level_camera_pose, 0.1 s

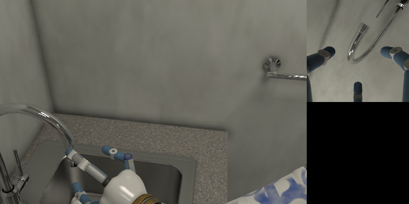R -136 516 498, -72 0 69, -69 -1 -72, 90, tips 0 -53 146, 46 27 147, -46 27 147. Camera 1696, 0 59 81, 100 1 0
R466629374428500569431499428090t500500500i500500500m500500500

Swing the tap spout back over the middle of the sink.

R474625366429500570430499429090
